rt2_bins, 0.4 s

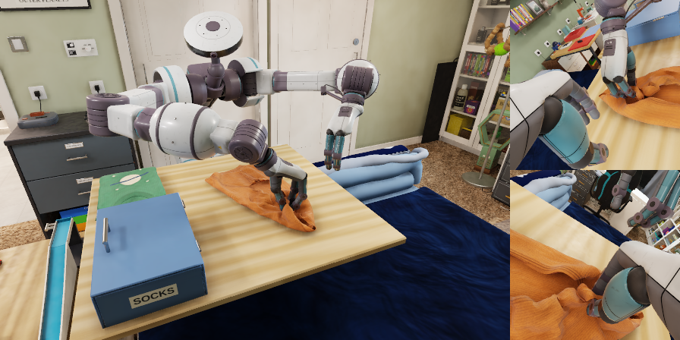R 855 -118 892, 0 0 -100, 27 96 0, 0, tips 19 46 154, 25 66 155, 4 61 155. L 867 46 993, 5 -8 -100, -57 82 -9, 45, tips 21 -25 153, 30 -91 154, 6 -91 154. Base. Camera 1467 -595 1407, -76 46 -46, 53 85 -2

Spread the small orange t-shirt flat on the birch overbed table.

0 130 125 144 128 128 120 255 128 128 128 128 128 128 128 128 128 128 128 128 128 128 128 158 128 128 128 128 128 128 128 128 128 128 128 128
